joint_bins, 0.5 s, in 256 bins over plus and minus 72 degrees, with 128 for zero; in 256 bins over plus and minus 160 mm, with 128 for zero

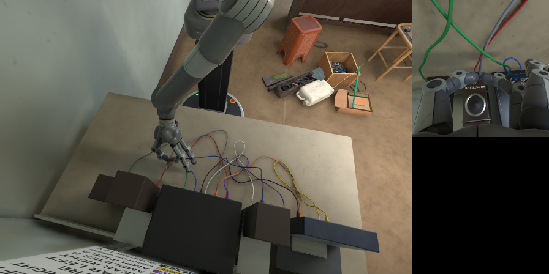R joints -27 67 -41 117 -26 -56 -8, 648 -59 66, 57 8 -81, 3 99 12, 4, tips 0 -17 158, 30 102 173, 0 11 161, -30 99 175. Torso joints 896. Base. Camera 876 158 863, -42 -10 -90, -22 98 0

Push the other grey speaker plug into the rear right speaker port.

128 128 128 128 127 128 128 0 128 128 128 128 123 130 128 128 128 128 125 129 128 128 128 128
